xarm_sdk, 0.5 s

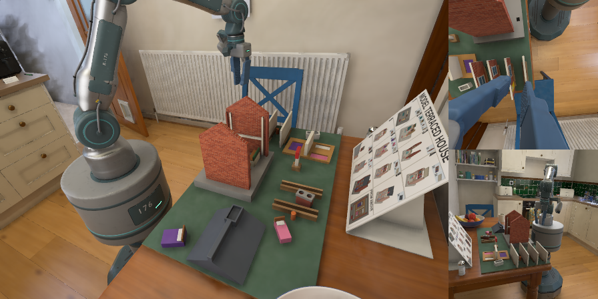R 248 506 1012, 1 -1 -100, -97 25 -1, 24. Base. Camera 774 -278 1341, -52 63 -57, 81 58 -9
arm.set_servo_cartesian([247.8, 505.8, 1011.7, -179.5, -0.6, -104.4])
arm.set_gripper_position(231)
base.move(0.0, 0.0, 0.0)

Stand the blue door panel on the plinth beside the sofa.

arm.set_servo_cartesian([231.0, 544.1, 915.7, -179.5, -0.2, -84.7])
